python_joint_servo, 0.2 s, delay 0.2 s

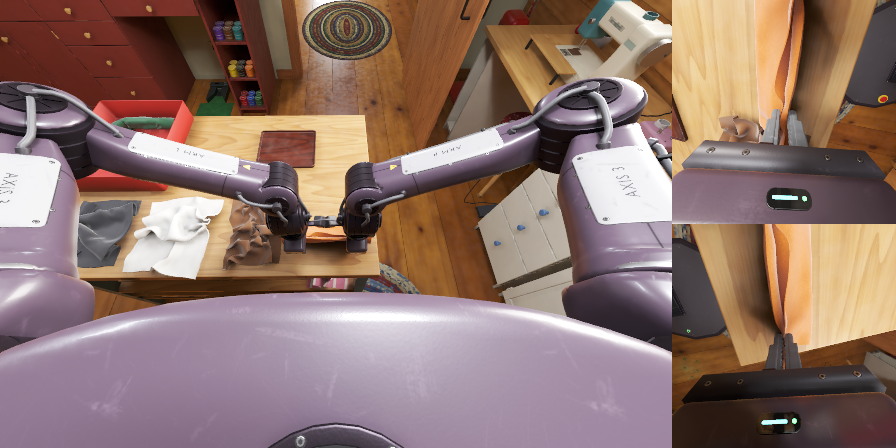R joints 87 19 -118 110 -63 -25 89, 379 -49 79, 24 0 -97, 97 -1 24, 3. L joints 88 28 -120 115 -60 -27 84, 378 99 79, 24 1 -97, -97 -2 -24, 11. Torso joints 804. Base. Head 0 63. Camera 97 1 698, 46 0 -89, 0 -100 0
right.servo_j([1.516, 0.330, -2.061, 1.916, -1.094, -0.445, 1.552])
right.gripper.move(0.003)
left.servo_j([1.537, 0.492, -2.102, 1.999, -1.054, -0.474, 1.461])
left.gripper.move(0.011)
torso.move(0.804)
base.move(0.000, 0.000, 0.000)
head.move(-0.001, 1.100)

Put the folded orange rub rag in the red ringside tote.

right.servo_j([1.588, 0.361, -2.029, 1.979, -1.140, -0.496, 1.577])
right.gripper.move(0.004)
left.servo_j([1.602, 0.503, -2.061, 2.056, -1.115, -0.527, 1.522])
left.gripper.move(0.008)
